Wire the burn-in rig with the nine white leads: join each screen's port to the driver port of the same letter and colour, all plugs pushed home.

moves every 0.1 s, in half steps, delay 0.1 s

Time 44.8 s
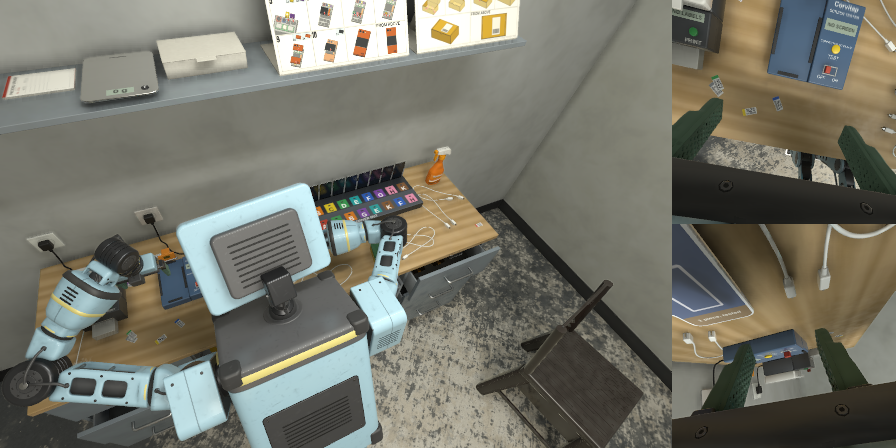C551 R452788416426564479527500404058e569737431 L371734377490597523592500540110e346711301

R500512500
hold
hold
hold
R496504497500500500493e494496503
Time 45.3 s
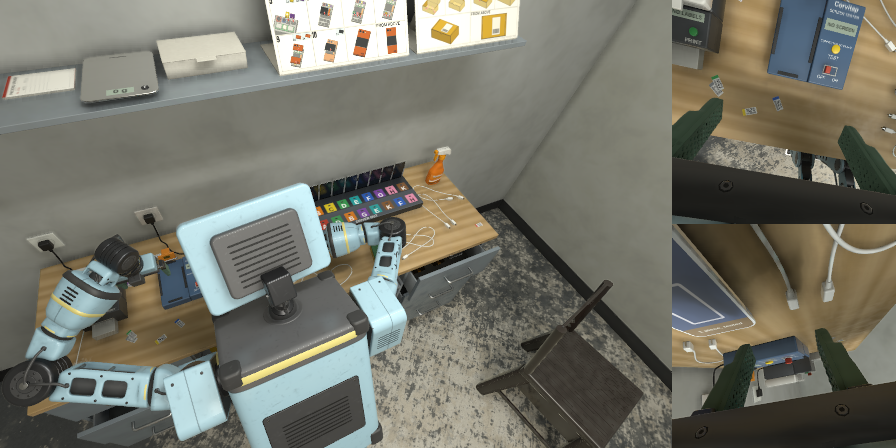C551 R452791416426564480527500404058e568739431 L371734377490597523592500540110e346711301

R491512493500498500477e488500503
R486520486e482508504
R481526480498498500483
R479528480
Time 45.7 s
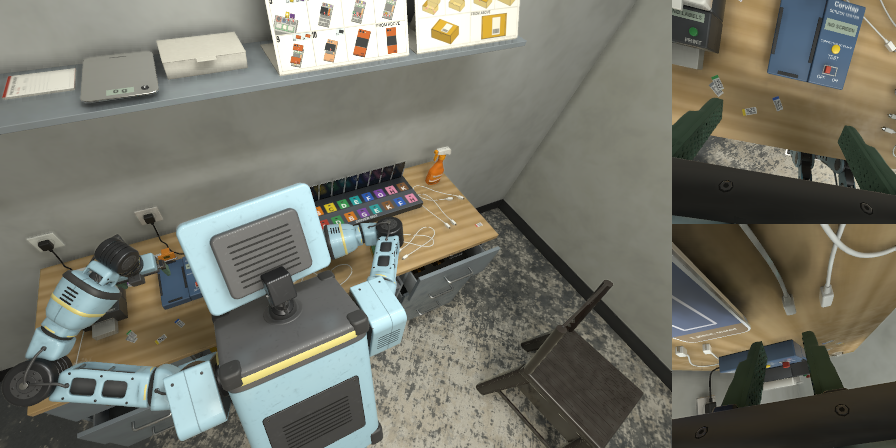C551 R450794414427564479528500404028e566739432 L371734377490597523592500540110e346711301

R482526484500498500497
R488522487
R493518493
R498520498
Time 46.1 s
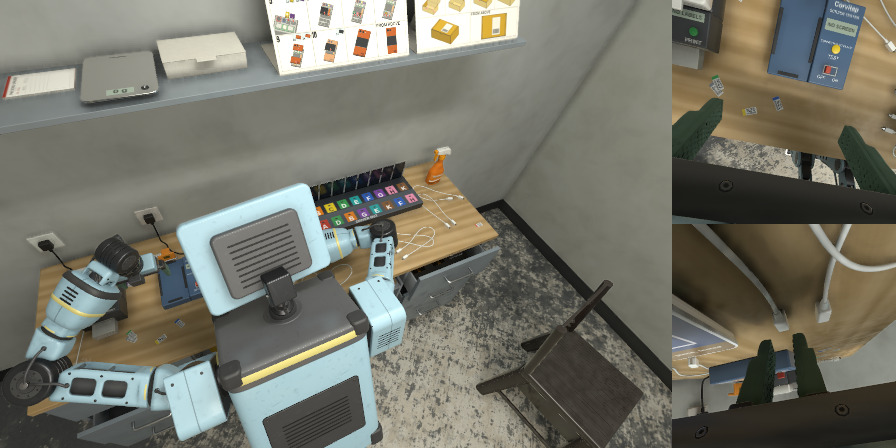C551 R446799410427564477529500404018e561743433 L371734377490597523592500540110e346711301

R500522500
R500518500
R500514500
R500510500
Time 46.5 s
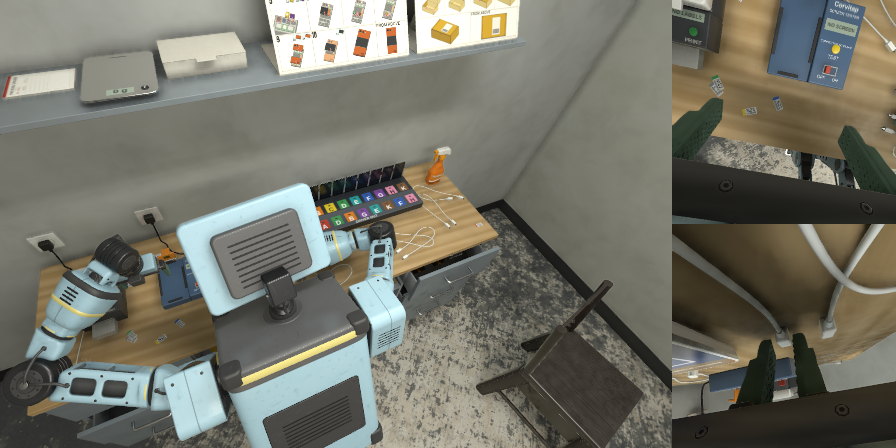C551 R446803410427564477529500404018e560746432 L371734377490597523592500540110e346711301

R500508500
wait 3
R500502500
R500504500
hold
hold
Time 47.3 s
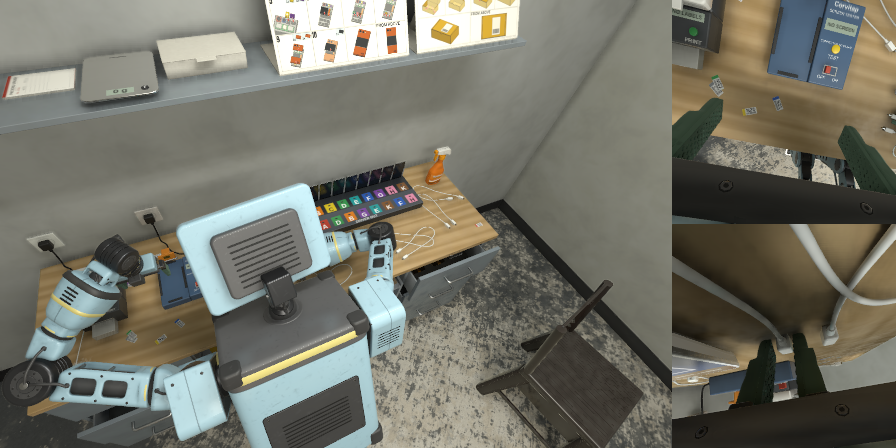C551 R446805410426564477529500404018e560747432 L371733377490597523592500540110e346711301

R500504500500500500482
hold
hold
hold
hold
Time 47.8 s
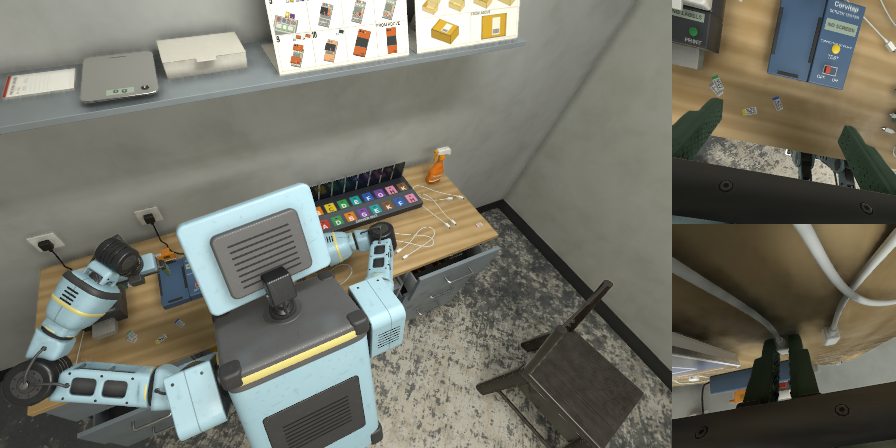C551 R446805411426564478529500404010e560747432 L371734377490597523592500540110e346711301

hold
R502498498
R502488498
R500468500498500498500e499478504
R500450502496502499500e503466506
R502436504494506497500
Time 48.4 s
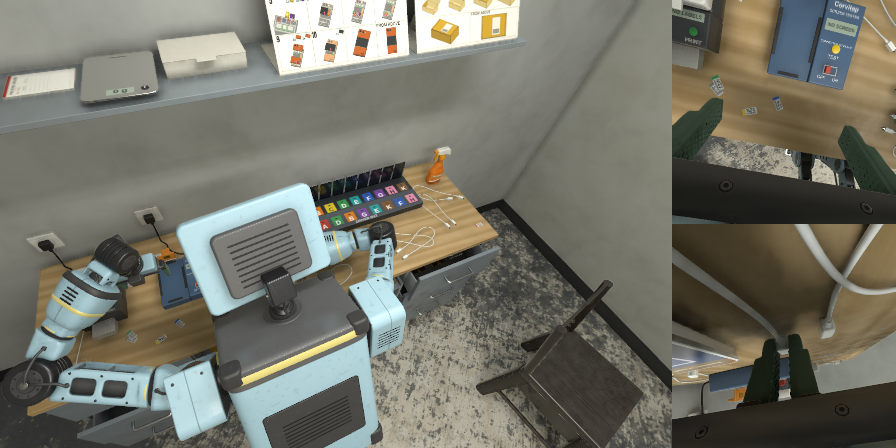C551 R446802410427564477529499404010e560745432 L371733377490597523592500540110e346711301

R507430505489512493500
R509432509483516490500
R509434511476520487500
R512438513474522487500
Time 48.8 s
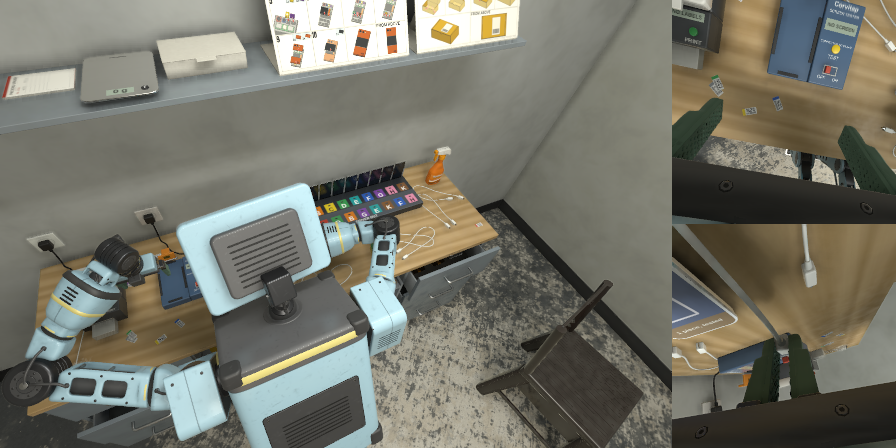C551 R448787412428566478521490403010e563737433 L371734377490597523592500540110e346711301

R512440513476524487500e512458501
R512442513476526487500
R512440513476526485500
R512440513476524487500
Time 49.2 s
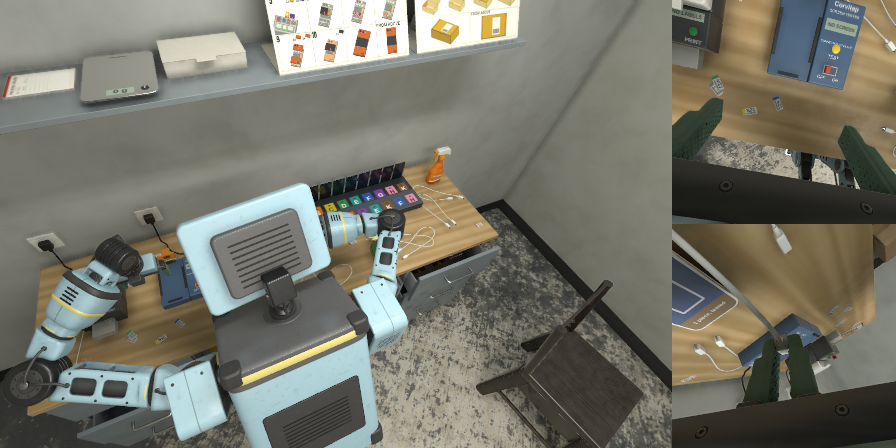C551 R450774415431569478501470405010e565729433 L371734377490597523592500540110e346712301

R512440513476526487500
R512442513476526487500
R512442515476526487500
R514442514476526485500e505458495
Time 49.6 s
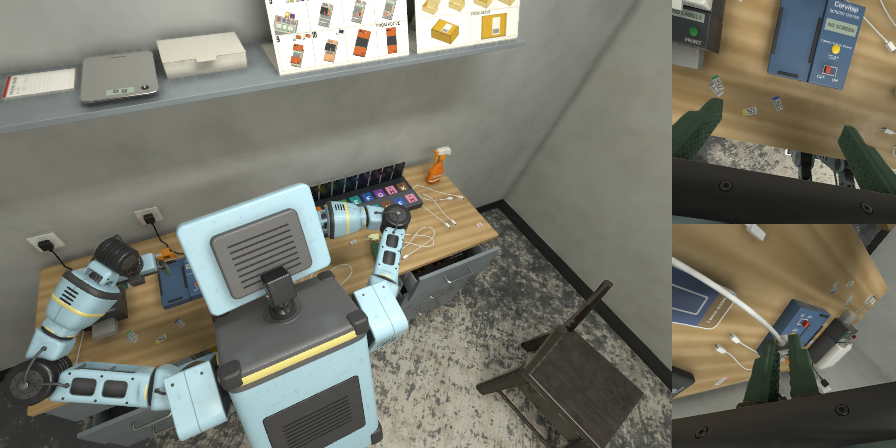C551 R453761417433571478479454414010e567722432 L371734377490597523592500540110e346711301

R514440512478526485500
R512440513478526487500
R512442513478526487500
R512440513478528487500
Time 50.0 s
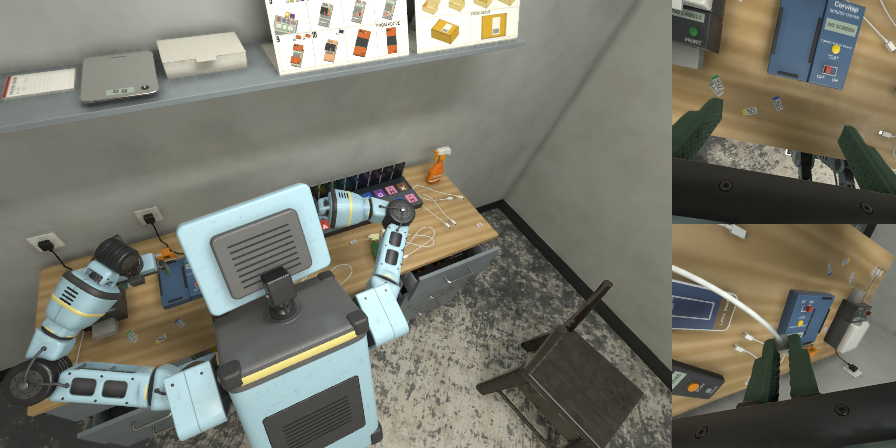C551 R456748420437575479457444429010e568713431 L371734377490597523592500540110e346711301

R512440513478528487500
R514442512480528486500
R514442512480528486500
R512440513480528486500
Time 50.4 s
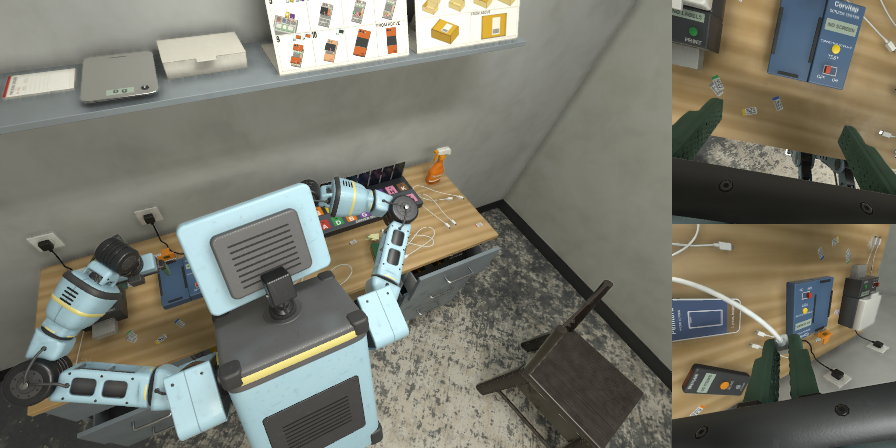C551 R459735423440577479438439450010e568706429 L371734377490597523592500540110e346711301

R512440513480528486500
R512440513480528486500e492458487
R512442513480528486500
R512442513480530488500
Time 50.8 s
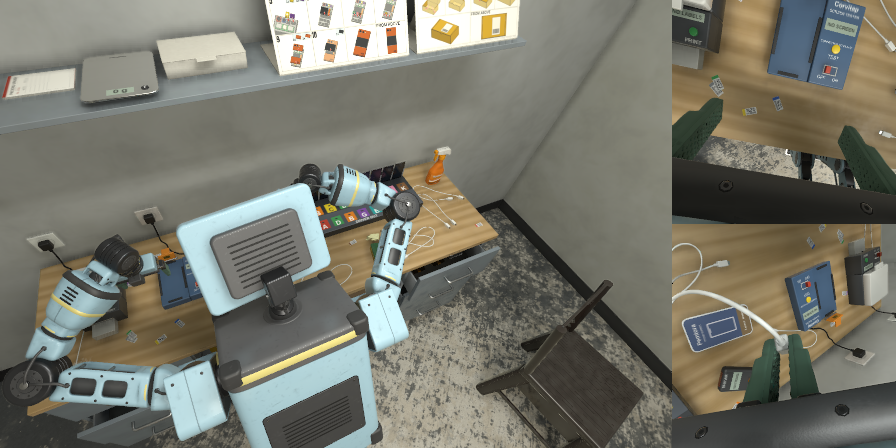C551 R461722426444580480424440475010e567698427 L371733377490597523592500540110e346711301

R514442514480530488500
R514440514482530486500
R512442513482530486500
R512444513482530488500e483476492
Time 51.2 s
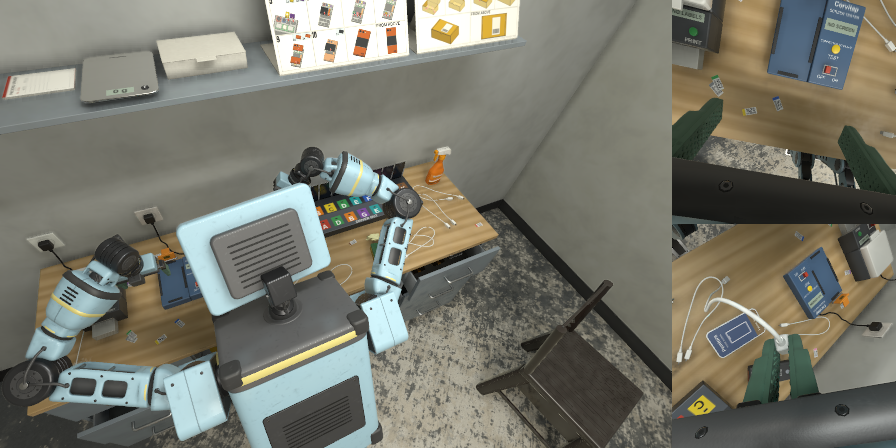C551 R464709429447582480416446502010e564691424 L371734377490597523592500540110e346711301

R514448512482530488500e481484496
R514456514482530486500e480494500
R514462514482530486500e482490498
R514470514484530488500e487486494
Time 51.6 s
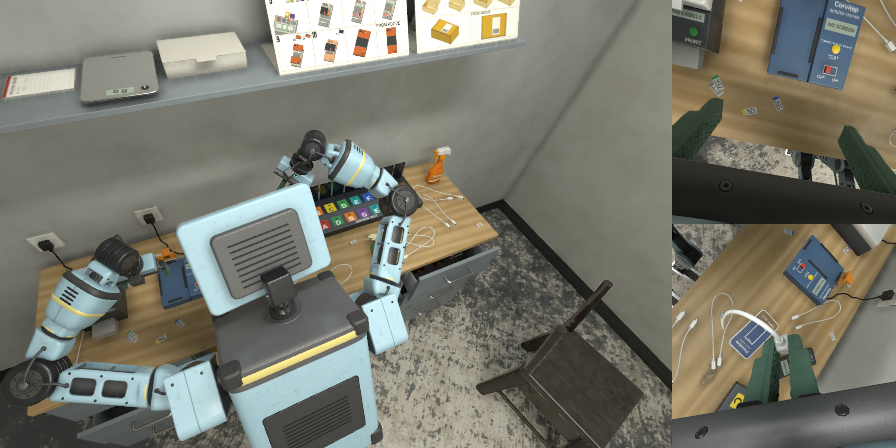C551 R467697432450585481415457529010e560687423 L371734377490597523592500540110e346711301

R516476514484530488500e493482491
R516482514484530488500
R516480516484530488500
R516482516486530488500
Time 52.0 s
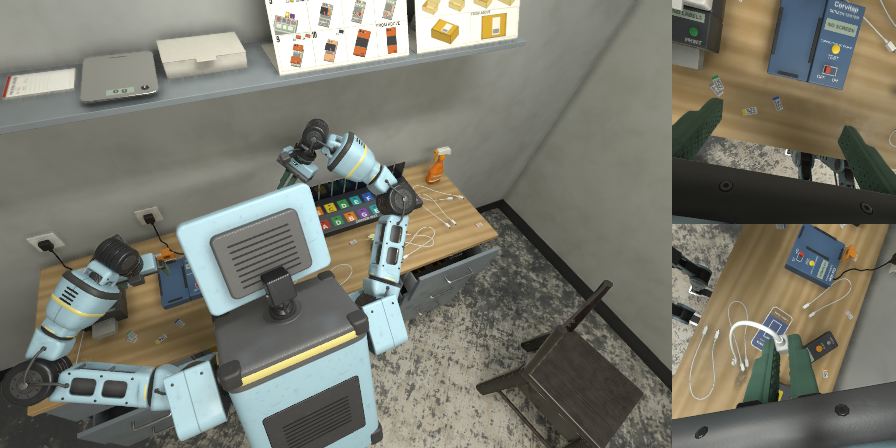C551 R471691435454587481421469553010e558683421 L371733377490597524592500540110e346711301

R514482516486530488500
R514482514486530488500
R516482516486532488500
R516482516487532490500
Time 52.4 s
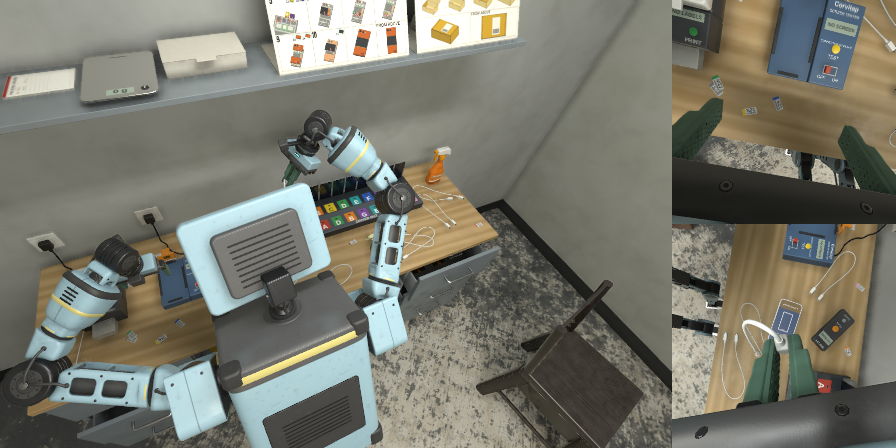C551 R474687439458589482433483573010e556680420 L371734377490597523592500540110e346711301

R514482514487530490500
R512484513489526489500
R512486513491522491500
R509490509493516495500
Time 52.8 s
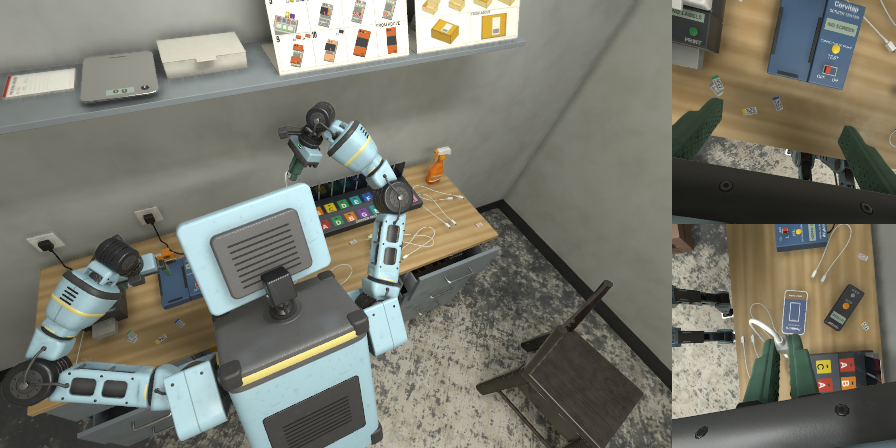C551 R477683442461590482451496587010e554677418 L371734377490597523592500540110e346711301

R505494505496512497500
R502498502
hold
hold
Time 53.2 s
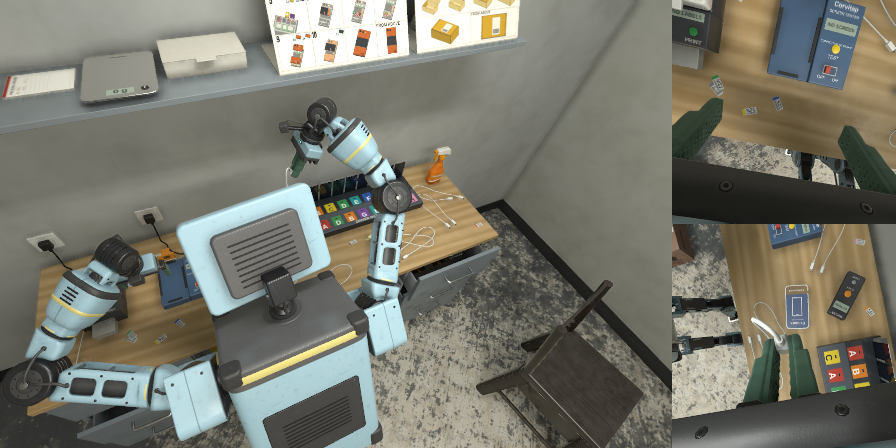C551 R479682443462591483459500591010e553676417 L371734377490597523592500540110e346711301

hold
hold
hold
hold
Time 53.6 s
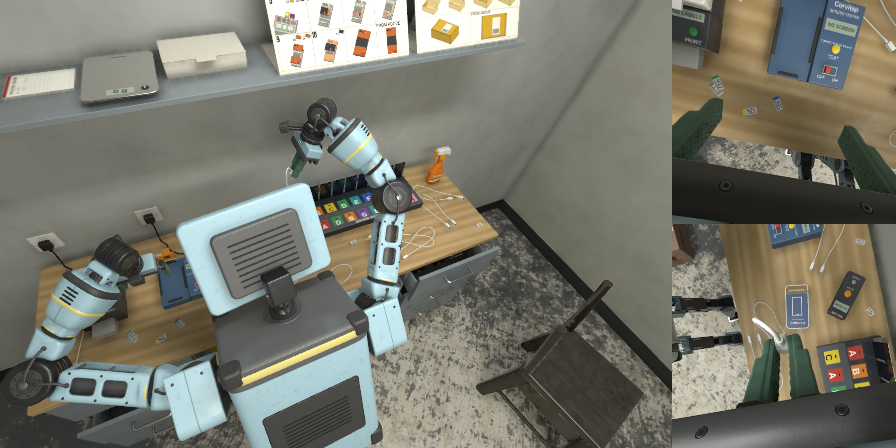C551 R479682443462591483459500591010e553676417 L371734377490597523592500540110e346711301

hold
hold
hold
hold
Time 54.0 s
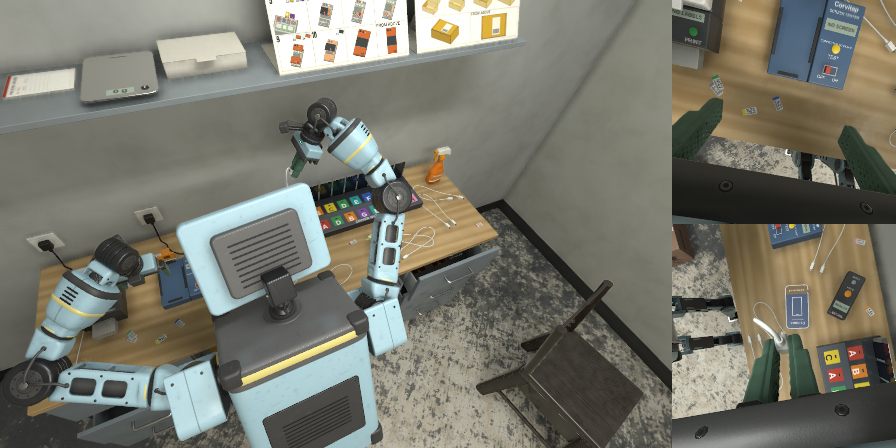C551 R479682443462591483459500591010e553676417 L371734377490597523592500540110e346711301

hold
L511502505500502500500
L523506509502506500496
L540512517504510500500
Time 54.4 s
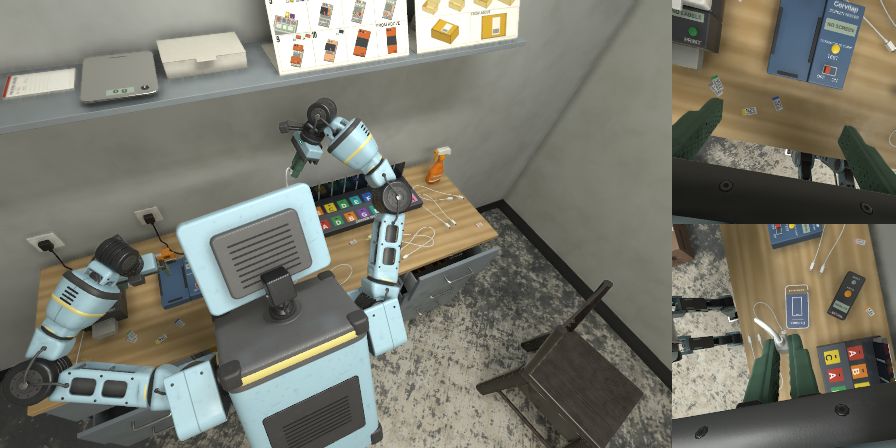C551 R479682443462591483459500591010e553676417 L372734377490597524592500539110e346711301

L558516525504512498497
L575518533504516498500
L587522537506520499496
L592524539508520499500e511484559
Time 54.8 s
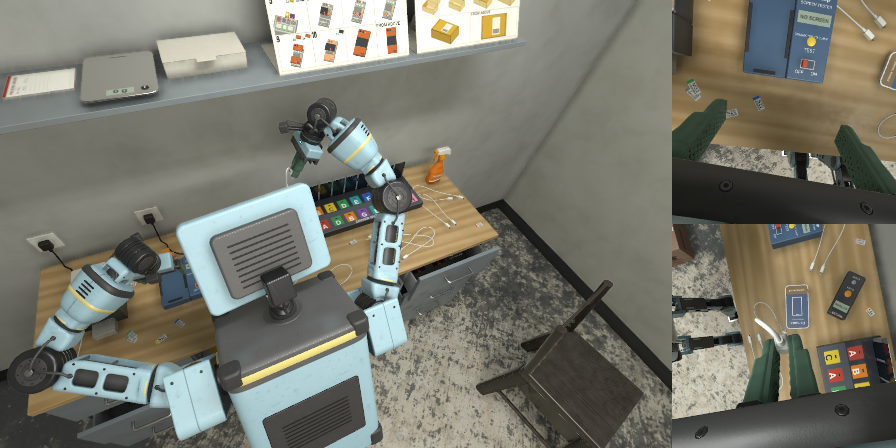C551 R479682443462591483459500591010e553676417 L384737383493596527595498530103e346710308

L592524539508520499496e514484563
R500498500 L592524539508522499500e517490568
L592524539508522499496e521494574
L592526539508520499500e526494575
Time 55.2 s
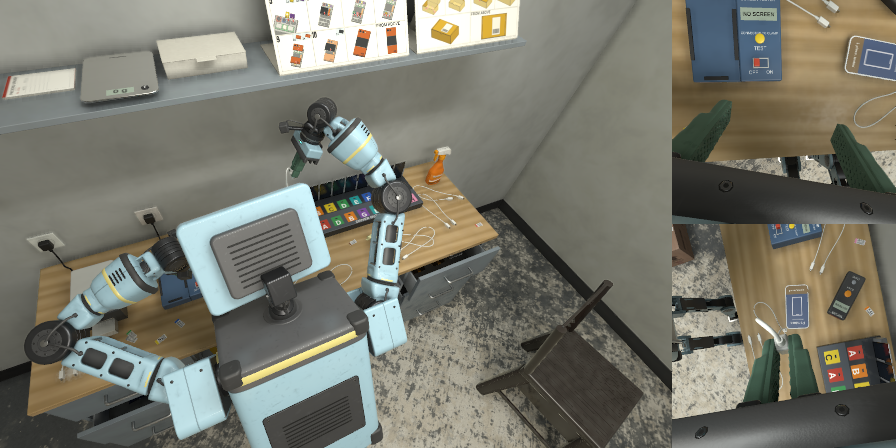C551 R479682443462591483459500591010e553676417 L405742391498594533599497515095e350707323

L592522541508520499496e529492575
L594524541508520499500e538492578
L592524541510520499496
L592522539510520501500
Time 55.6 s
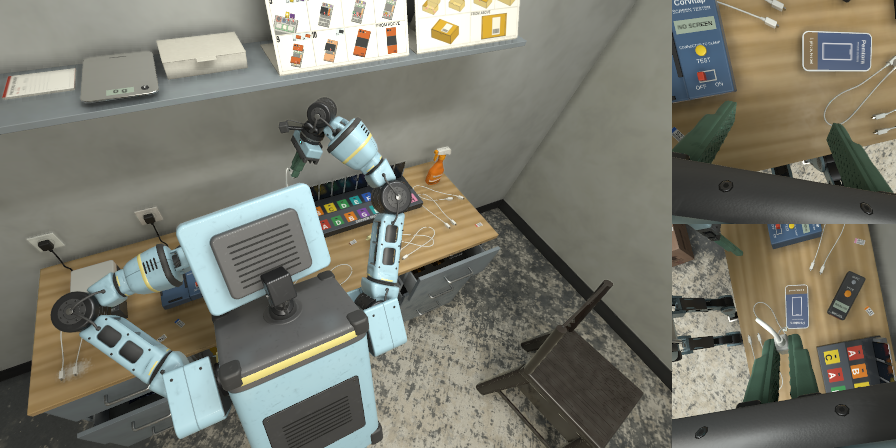C551 R479682443462591483459500591010e552676417 L425748400504592538600496499087e357705340

L592524539510520501497
L592524539510520501500
L590522539510520501497e559504565
L579520535508516501500e555502556
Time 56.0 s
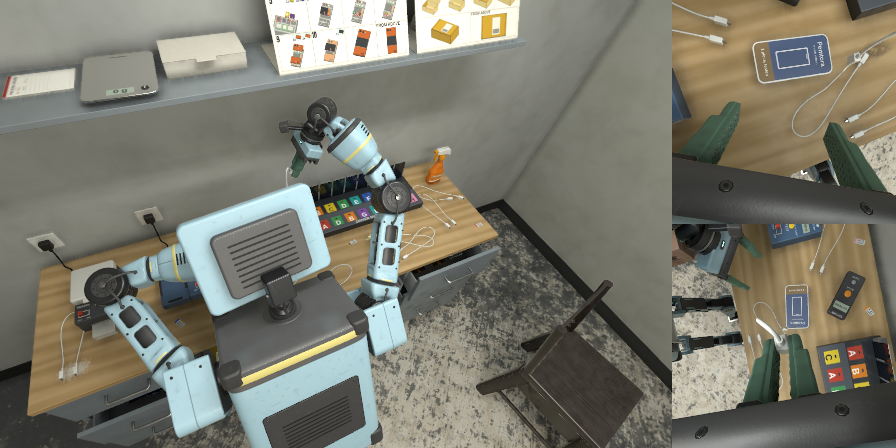C551 R479682443462591483459500591010e552676417 L446753408509589544599497484080e369707357

L564516528508514501500e548502542
L545512519506510501500e532504528
L528508511504506500500
L513502506
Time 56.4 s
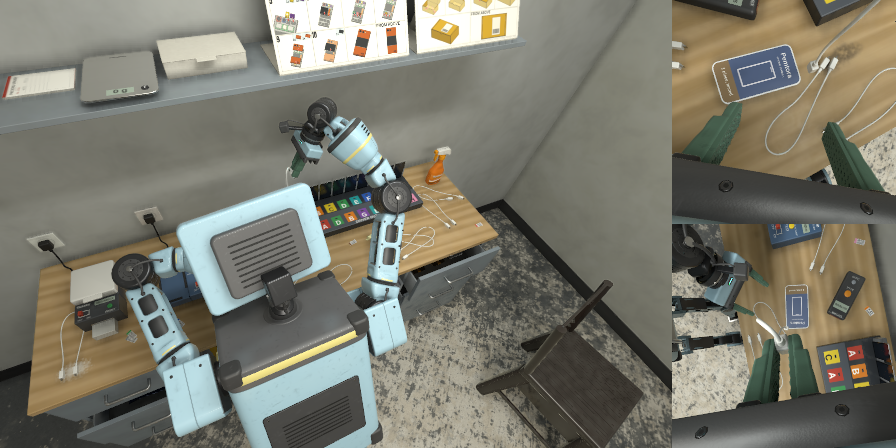C551 R479682443462591483459500591010e553676417 L460757414513587547596500474077e379707366

hold
L500500500
hold
L500500500500502500500
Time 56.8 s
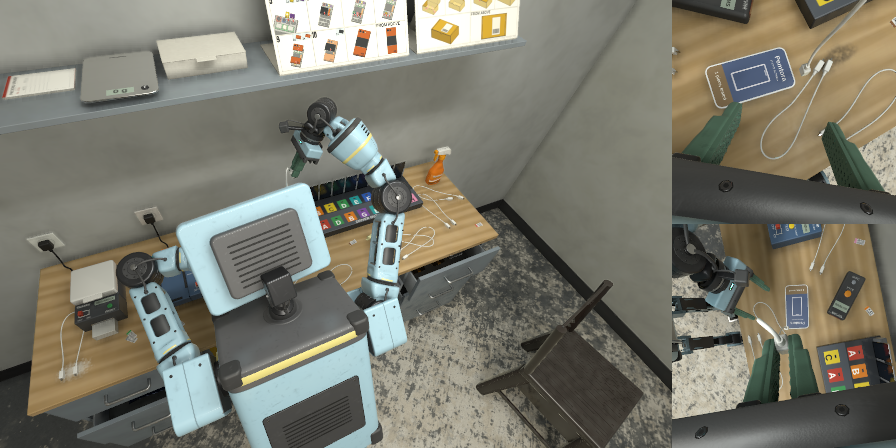C551 R479682443462591483459500591010e553676417 L462757415514587548596500473077e380708367

L500502502500506502500
L501506506500510502497
L501512510498518500500
L504516514498526500500
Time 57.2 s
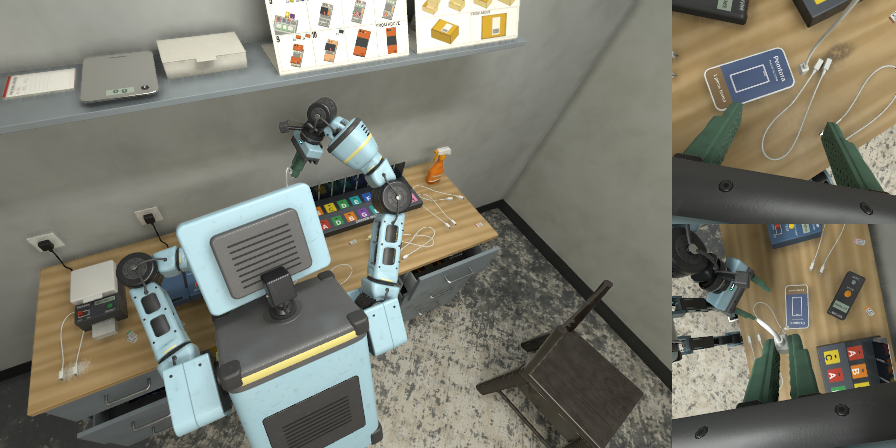C551 R479682443462591483459500591010e553676417 L462758415515587547595501468074e380708367

L504518516498532500500
L504518518500534500500
L504520518500534500500
L504520518502532498497
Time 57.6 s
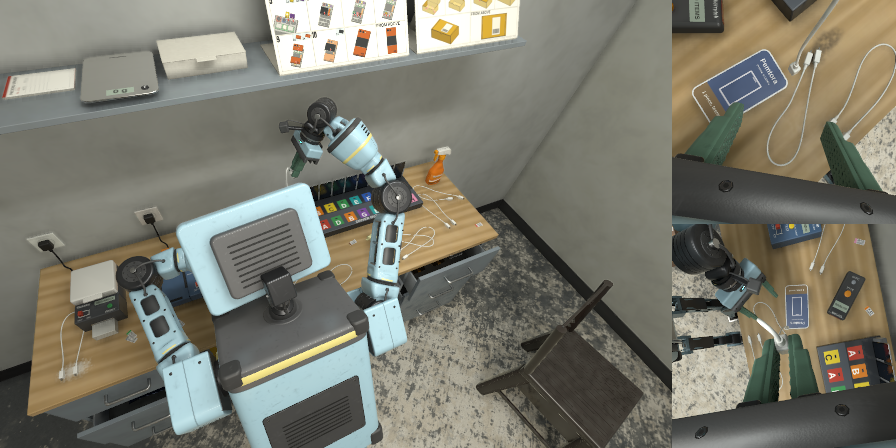C551 R479682443462591483459500591010e553676417 L463761419525587542585501448074e378714367

L504520518502532498500e494520499
L504518518504534498500
L504518518506534497500
L504520518506534497500
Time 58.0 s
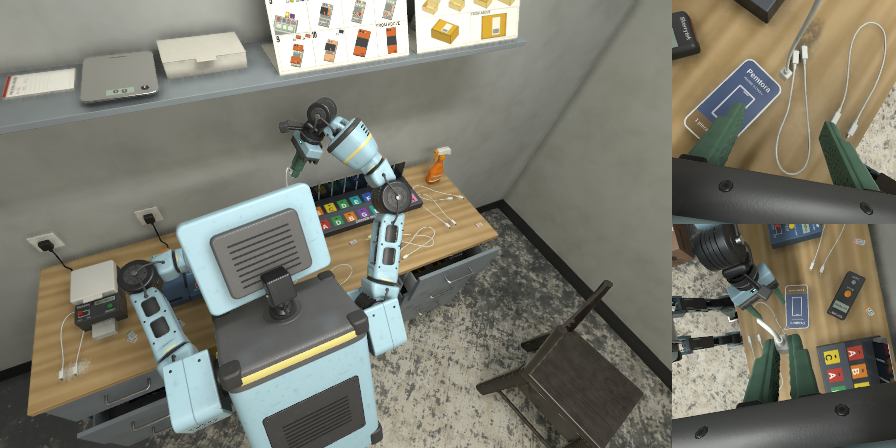C551 R479682443462591483459500591010e553676417 L464766423536586535569501428071e376719367

L506520517506532497500
L506520515507532495497
L506518517507532495497
L502518518509532495500
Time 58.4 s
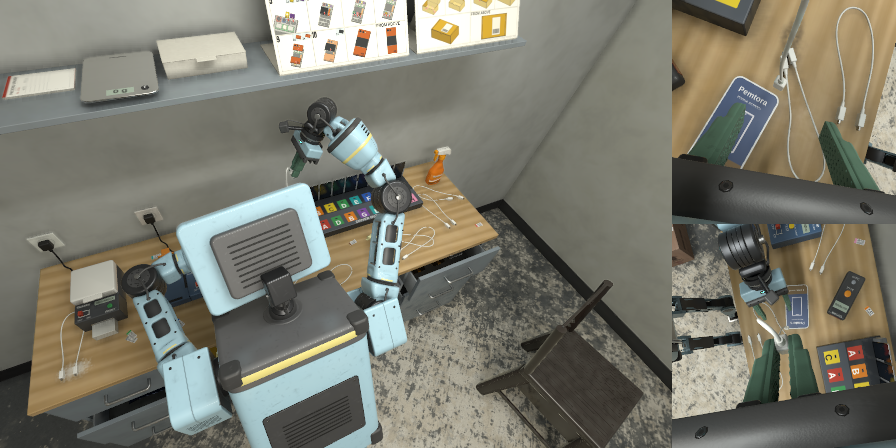C551 R479682443462591483459500591010e553676417 L465770427546584529549503413070e376726367

L504518516509530495500
L504516516509528495500
L503512512507522495500
L501508508506514497500e502508502
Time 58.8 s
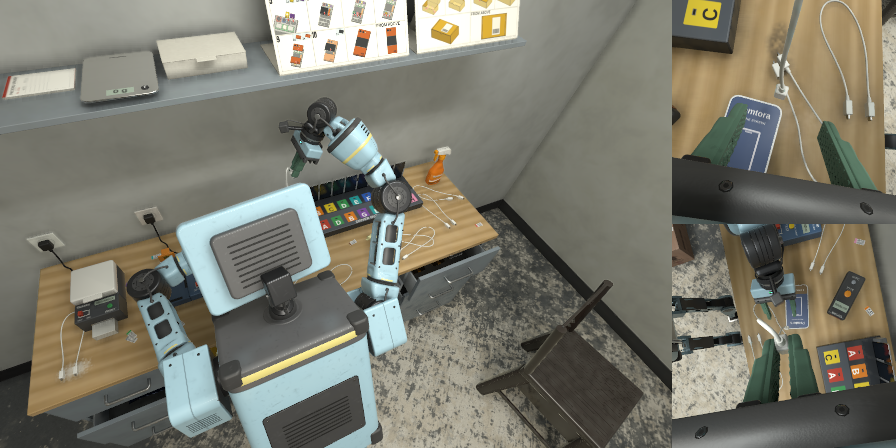C551 R479682443462591483459500591010e553676417 L466774430555580522528507404068e377733368

hold
L500500500
hold
hold
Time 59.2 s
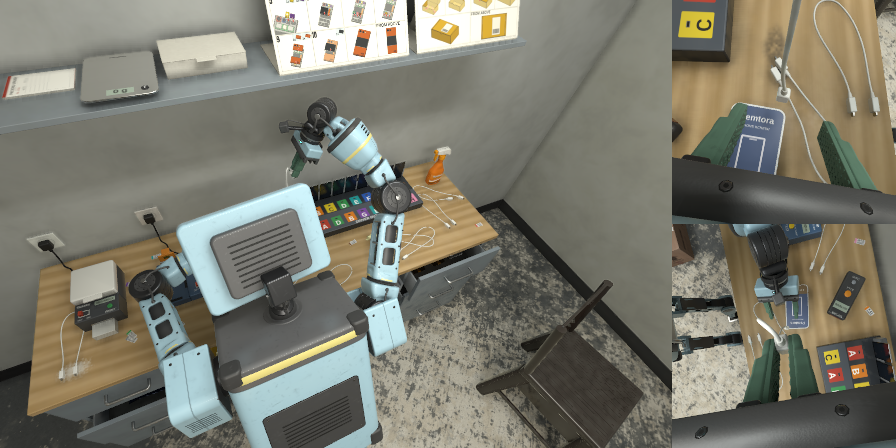C551 R479682443462591483459500591010e552676417 L466775431558579521522509403068e377735368

L504508501498500500495
L511514505498498500482
L517524508496498500500
L519530510494498501488
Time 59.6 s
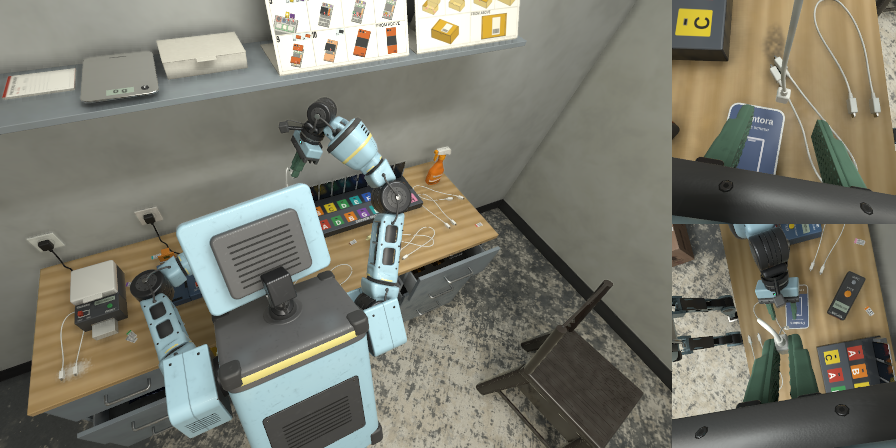C551 R479682443462591483459500591010e552676417 L467777432557579521523508403050e378735369

L523526509
L525518509498498500492
L525512507
L523506507500500500496
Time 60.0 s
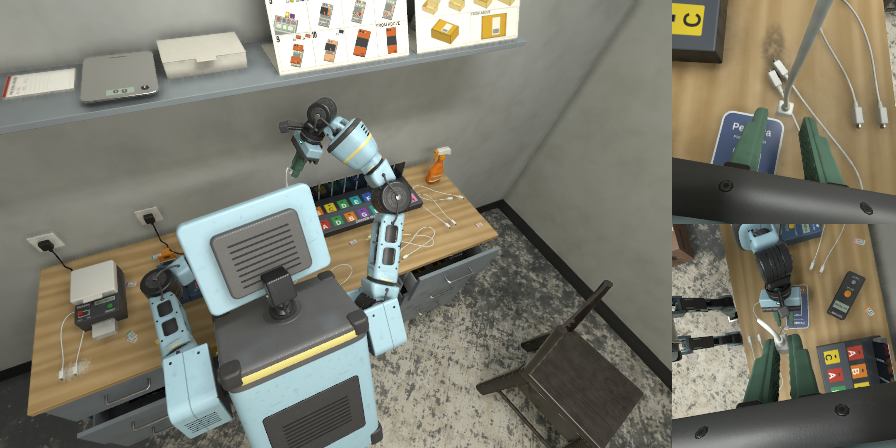C551 R479682443462591483459500591010e552676417 L472782434557580519524505403030e384738372

L517502504500500500500
L510500503
hold
hold
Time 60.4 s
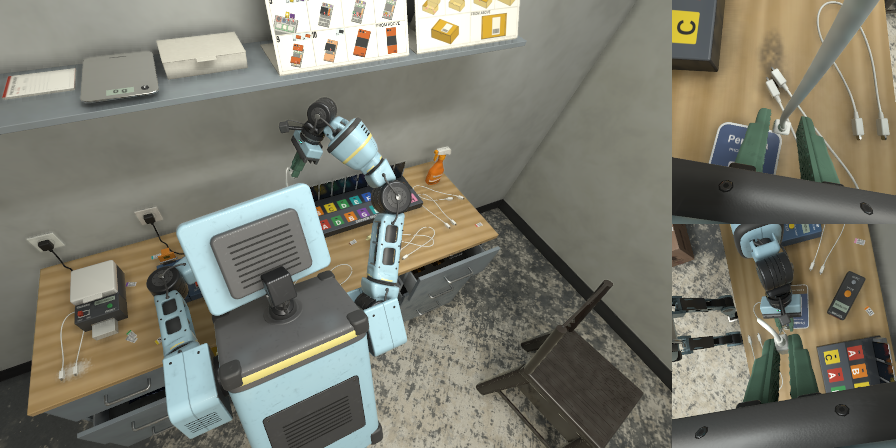C551 R479682443462591483459500591010e552676417 L476783435557580519524505403026e387739374

L500500500500500500492
hold
L500500500500500500482
hold
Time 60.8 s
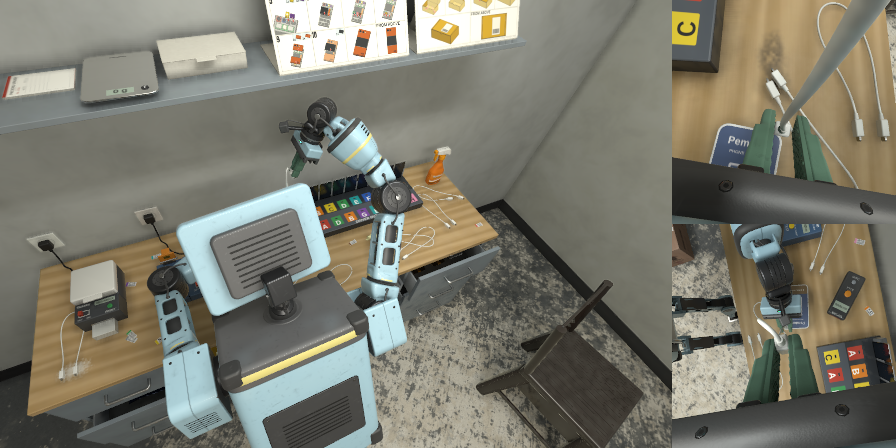C551 R479682443462591483459500591010e552676417 L476783435557580519524505403018e387739374

hold
hold
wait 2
L500488500
L500472500
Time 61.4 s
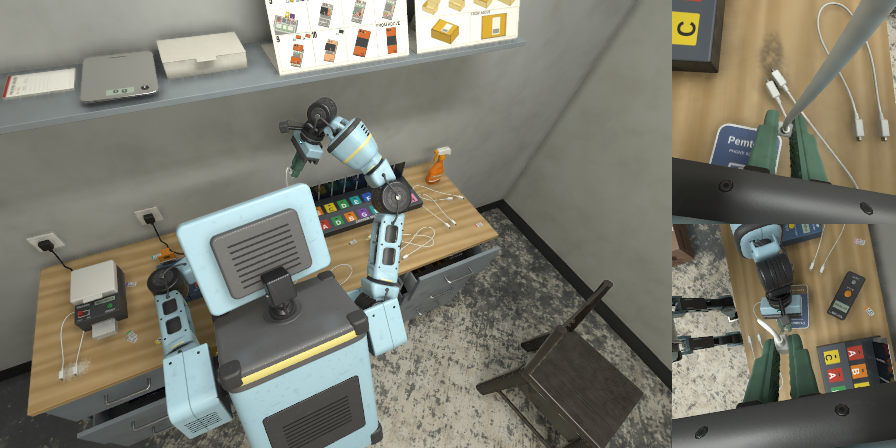C551 R479682443462591483459500591010e552676417 L476783435557580519524505403012e387739374

L500452500e498468502
L500436500e500460504
L500426500e500460502
L500432500e502464502
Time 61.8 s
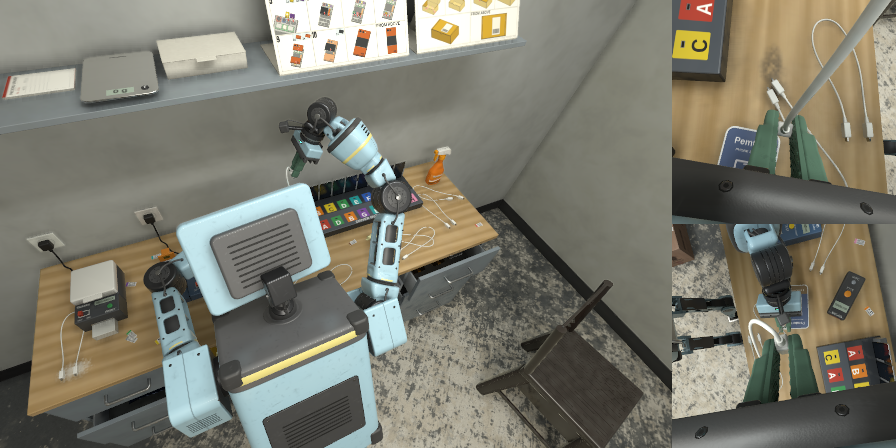C551 R479682443462591483459500591010e553676417 L476771435557580519525505403012e387733374

L500448502e502472502
L500466502
L500484500
L500492500
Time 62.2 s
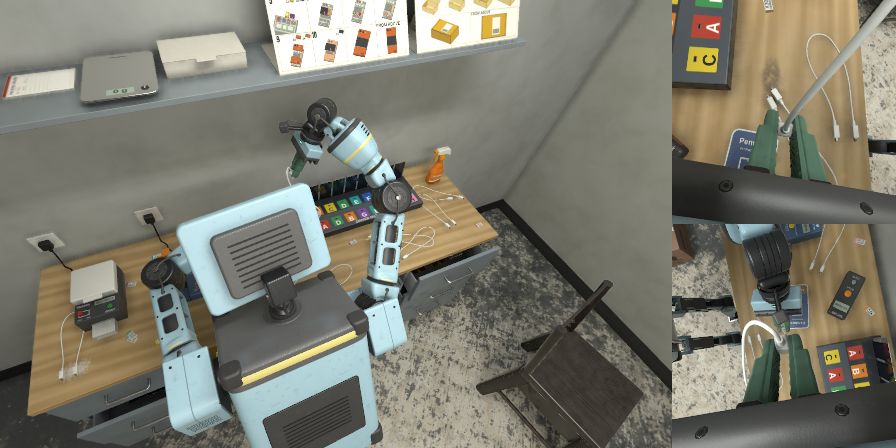C551 R479682443462591482459500591010e553676417 L476761435557580519524505403012e387727375

hold
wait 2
B500498500
B500495500
B500492500
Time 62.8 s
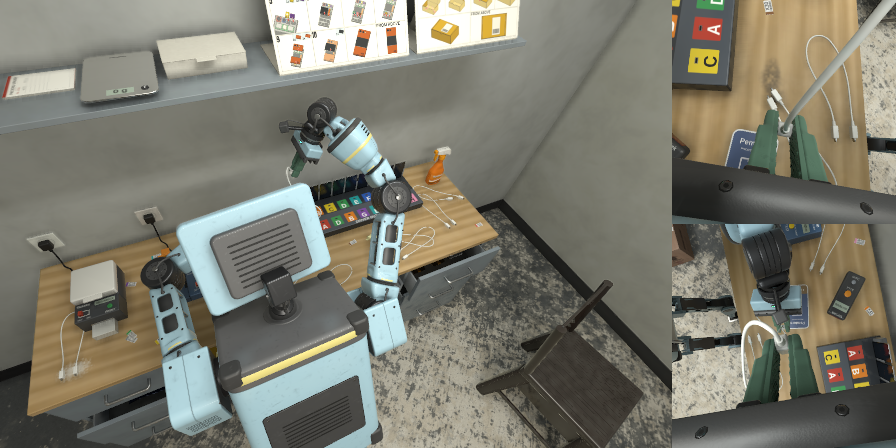C551 R479682443462591483459500591010e553676417 L476761435557580519524505403012e387726375

B500489500
B501485500
B501482500
B501479499
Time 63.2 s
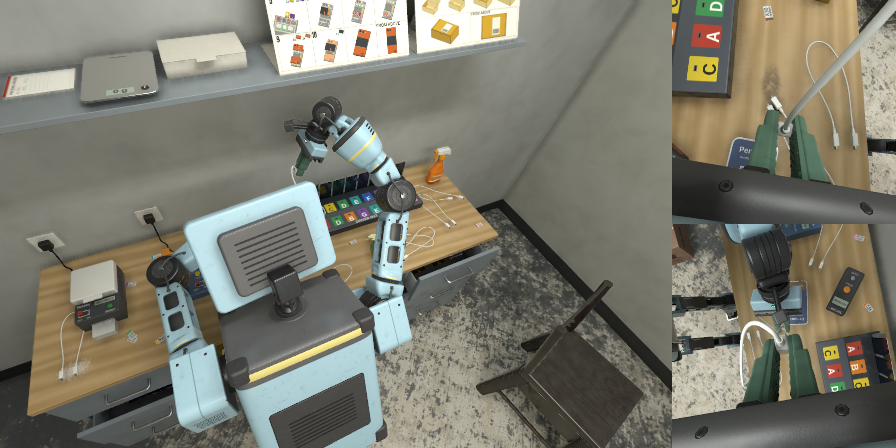C551 R483682445462591483459500591010e557676419 L481761437557580519524505403012e392726377

B501476499
B501474500
B501472500
B501470499
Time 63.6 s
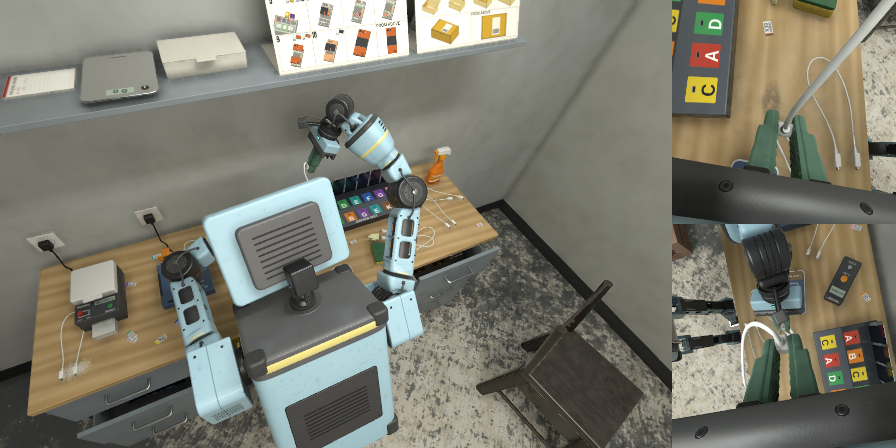C551 R492682450462591483459500591010e566676424 L490761441557580519524505403012e401726381

B501467499
B501465500
B501464500
B502463499
